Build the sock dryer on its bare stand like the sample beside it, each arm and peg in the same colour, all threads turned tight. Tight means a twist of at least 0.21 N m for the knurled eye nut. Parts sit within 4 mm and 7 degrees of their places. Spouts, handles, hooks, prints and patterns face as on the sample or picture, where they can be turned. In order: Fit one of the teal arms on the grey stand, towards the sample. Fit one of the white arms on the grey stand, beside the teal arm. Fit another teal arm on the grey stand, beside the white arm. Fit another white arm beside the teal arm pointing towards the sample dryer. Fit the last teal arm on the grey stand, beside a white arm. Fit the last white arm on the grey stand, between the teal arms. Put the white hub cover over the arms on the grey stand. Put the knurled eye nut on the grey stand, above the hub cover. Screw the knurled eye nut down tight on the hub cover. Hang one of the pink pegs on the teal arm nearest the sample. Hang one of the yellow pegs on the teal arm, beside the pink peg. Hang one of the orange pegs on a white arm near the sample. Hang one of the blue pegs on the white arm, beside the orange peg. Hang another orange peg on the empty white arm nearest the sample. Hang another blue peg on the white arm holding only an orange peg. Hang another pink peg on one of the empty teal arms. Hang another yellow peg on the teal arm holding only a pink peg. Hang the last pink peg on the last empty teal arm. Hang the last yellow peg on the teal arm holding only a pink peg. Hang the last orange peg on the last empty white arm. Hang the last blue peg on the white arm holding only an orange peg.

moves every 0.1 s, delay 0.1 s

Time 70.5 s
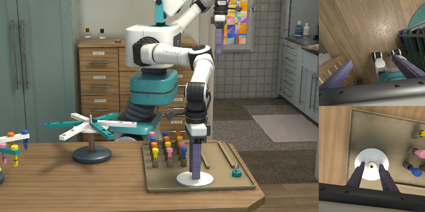C515 R526652606500600500491500600045e536570679 L572586829500600500480500402128e556533901

R500503500500500500460
R500501499500500500460
hold
R500500500500500500467
hold
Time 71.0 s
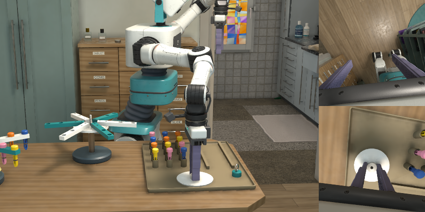C515 R526653606500600500491500600031e536572679 L572586829500600500480500402128e556533901

R500498500
R500490500
R499480501
R492468506
R482459511
R470459518
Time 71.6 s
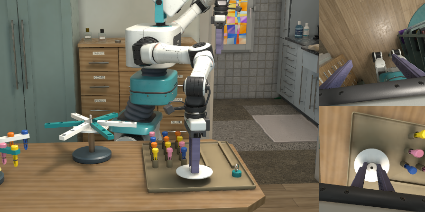C515 R524645607500600500491500600031e537567680 L572586829500600500480500402128e556533901

R463462523
R458467526501501501500
R455471527
R454474528501501501500
R453476528
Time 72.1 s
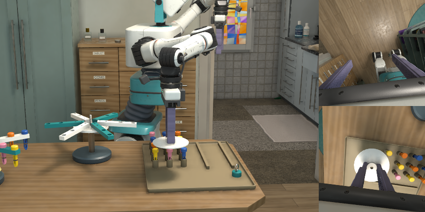C515 R504625619500600499492501600031e539553686 L572586829500600500480500402128e556533901

R452478529500501501500
R451480529
R451481529501501500500
R450483530501502500500
R450486530
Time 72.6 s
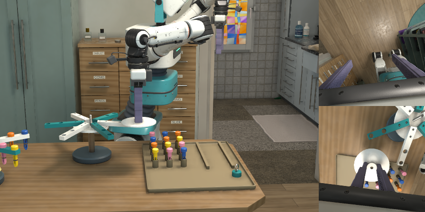C515 R478613635500600499494501600031e534544686 L572586829500600500480500402128e556533901

R450488530501501501500e478486490
R449490530501501501500
R450494530
R453500529500501501500
R459506525
